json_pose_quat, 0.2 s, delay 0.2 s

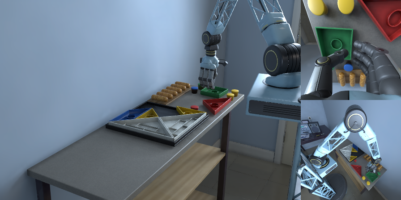R 475 -445 78, -1 -3 -100, 24 97 -3, 13, tips 0 -19 176, 30 17 178, 0 17 178, -30 17 178. Camera -6 1749 805, 34 -87 -35, -93 -36 0
{"arm": {"position": [0.475, -0.445, 0.078], "rotation": [0.005, -0.120, -0.993, 0.015], "gripper": 0.013, "thumb": [0.000, -0.019, 0.176], "index": [0.030, 0.017, 0.178], "middle": [0.000, 0.017, 0.178], "ring": [-0.030, 0.017, 0.178]}}

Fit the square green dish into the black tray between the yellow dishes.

{"arm": {"position": [0.471, -0.444, 0.049], "rotation": [0.004, -0.120, -0.993, 0.018], "gripper": 0.015, "thumb": [0.000, -0.020, 0.176], "index": [0.030, 0.018, 0.178], "middle": [0.000, 0.018, 0.178], "ring": [-0.030, 0.018, 0.178]}}
